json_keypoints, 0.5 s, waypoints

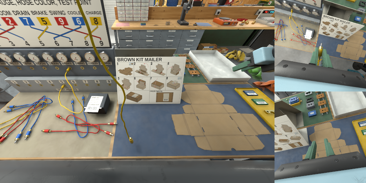R 503 -441 308, 58 0 -82, 0 -100 0, 27. L 427 101 572, 24 1 -97, 2 -100 -1, 14. Base. Head 0 47. Camera 144 0 547, 68 0 -73, 0 -100 0
{"right": {"points": [433.9, -441.4, 406.3, 503.0, -417.9, 308.2, 502.9, -464.9, 308.1]}, "left": {"points": [398.1, 100.0, 688.0, 427.5, 84.6, 571.5, 426.9, 118.2, 571.7]}, "base": [0.0, 0.0, 0.000], "head": [0.001, 0.819]}

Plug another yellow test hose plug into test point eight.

{"right": {"points": [433.6, -441.4, 406.1, 503.0, -417.8, 308.2, 502.9, -464.8, 308.1]}, "left": {"points": [398.1, 99.9, 688.2, 427.3, 91.4, 571.7, 426.9, 111.3, 571.8]}, "base": [-0.1, 0.0, 0.000], "head": [0.000, 0.818]}
